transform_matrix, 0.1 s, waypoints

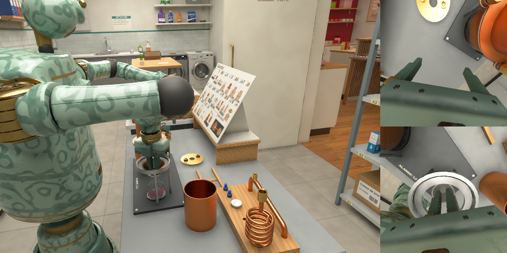R 333 2 121, 0 -1 -100, 87 -50 1, 13. L 412 366 160, 0 0 -100, -95 -31 0, 102. Base. Camera 311 -769 582, 19 91 -36, 98 -21 -3
right matrix: 0.500 0.866 0.005 0.333 0.866 -0.500 -0.012 0.002 -0.008 0.010 -1.000 0.121; gripper: 0.013
left matrix: 0.311 -0.950 -0.004 0.412 -0.950 -0.311 -0.001 0.366 0.000 0.004 -1.000 0.160; gripper: 0.102
base: 0.000 0.000 0.000

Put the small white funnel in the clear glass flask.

right matrix: 0.492 0.871 -0.001 0.333 0.871 -0.492 -0.004 0.002 -0.004 0.001 -1.000 0.122
left matrix: 0.307 -0.952 -0.004 0.412 -0.952 -0.307 -0.003 0.366 0.001 0.004 -1.000 0.161
